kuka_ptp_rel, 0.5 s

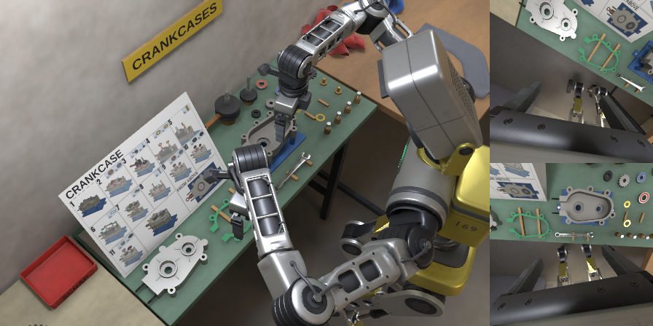R joints 113 20 -89 94 112 -96 76, 403 -35 257, 0 0 -100, 0 -100 0, 110. L joints 128 57 -108 110 114 -97 52, 387 249 254, 0 0 -100, 0 -100 0, 110. Torso joints 381. Base. Camera 163 758 1282, 23 -51 -83, -91 -41 0

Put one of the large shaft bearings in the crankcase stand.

R: PTP_REL {A1 0.01, A2 -0.37, A3 0.01, A4 -0.25, A5 0.00, A6 -0.01, A7 0.12}
L: PTP_REL {A1 0.04, A2 0.30, A3 0.00, A4 0.03, A5 -0.05, A6 -0.12, A7 -0.22}
SET_base({forward 50.9, left -3.2, turn_left -5.60})
